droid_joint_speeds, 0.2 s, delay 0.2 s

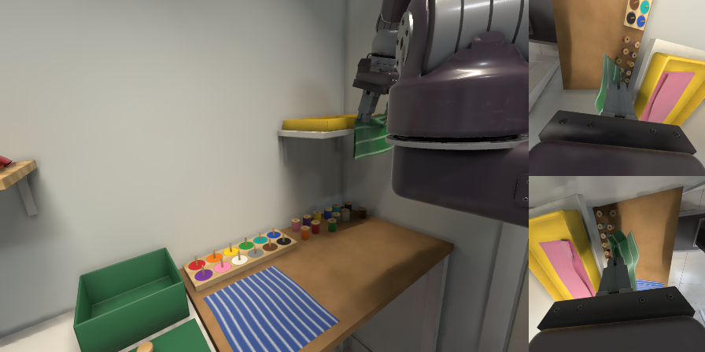R joints 9 -10 21 129 8 21 -107, 367 -228 1218, 32 0 -95, -95 -1 -32, 3. L joints -50 7 27 98 -23 38 -23, 363 -89 1213, 31 0 -95, 95 0 31, 3. Torso joints 887. Base. Camera -58 519 1246, 81 -52 -25, -55 -83 -7

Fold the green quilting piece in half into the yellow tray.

[0.04, -0.36, -0.17, 0.01, 0.21, 0.11, -0.18, 0.95, -0.15, -0.26, -0.08, 0.01, -0.49, 0.21, 0.36, 0.95, 0.000, 0.000, 0.000, 0.00]
